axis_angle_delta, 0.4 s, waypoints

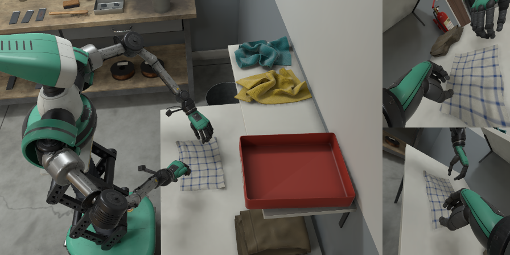R 414 -77 866, 13 17 -98, 55 81 21, 27, tips 15 26 124, 21 68 125, 4 68 125, -12 69 122, -28 70 109. L 535 114 879, 13 -17 -98, -56 80 -22, 27, tips 15 -26 124, 21 -68 125, 4 -68 125, -13 -68 122, -28 -71 109. Base. Camera 487 -1036 2241, 0 67 -74, 100 -7 -6

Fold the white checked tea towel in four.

right position: 0.0 0.0 0.0; thumb: 0.0 -0.1 0.0; index: 0.0 0.1 0.0; middle: 0.0 0.1 0.0; little: 0.0 0.0 0.0
left position: 0.0 0.0 0.0; rotation: -0.20 -0.83 0.53 0.1; thumb: 0.0 0.0 0.0; middle: 0.0 0.0 0.0; ring: 0.0 0.0 0.0; little: 0.0 0.0 0.0
base: 4.5 -1.9 0.1
